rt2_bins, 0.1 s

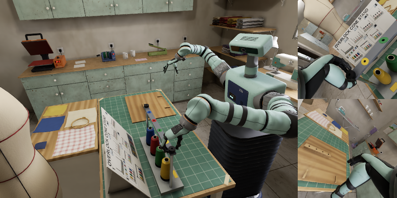R 399 -398 1142, 0 -1 -100, 91 -42 0, 81, tips 13 -10 103, 18 89 104, 3 90 105. L 630 350 1119, -1 0 -100, -100 -5 1, 27, tips 13 -20 104, 20 -59 105, 6 -60 105. Base. Camera 791 816 1607, -15 -86 -48, -98 19 -4

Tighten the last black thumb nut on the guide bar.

0 128 128 128 128 128 128 0 128 128 128 128 128 128 128 128 128 128 127 128 138 132 140 157 128 128 128 128 128 128 128 128 128 128 128 128
